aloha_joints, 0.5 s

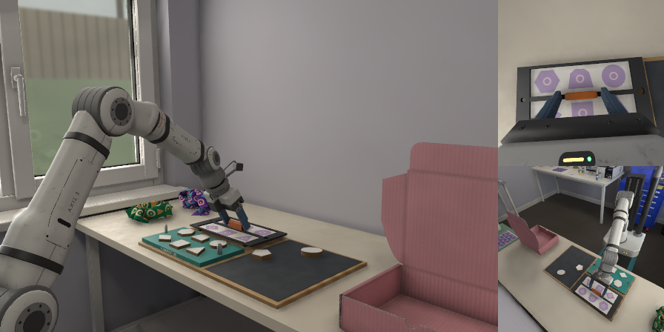R joints -10 29 90 -16 34 28, 727 82 44, 48 -7 -88, -13 -99 1, 76. Torso joints 226. Camera -224 -756 417, 76 63 -16, 64 -77 -1
[-0.174, 0.509, 1.570, -0.276, 0.599, 0.492, 0.69, 0.226]

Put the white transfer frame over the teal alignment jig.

[-0.174, 0.510, 1.568, -0.275, 0.601, 0.491, 0.47, 0.226]
